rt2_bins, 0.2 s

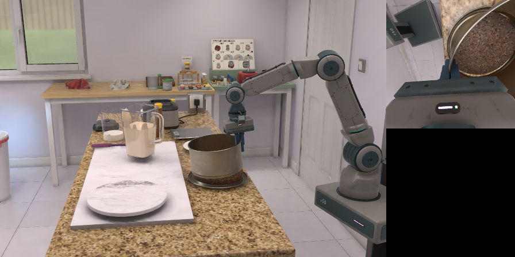R 474 -215 121, -11 2 -99, 97 -21 -11, 3. Base. Camera 1266 1237 669, -36 -89 -27, -93 38 -1

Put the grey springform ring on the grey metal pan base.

0 128 129 123 128 128 128 255 128 128 128
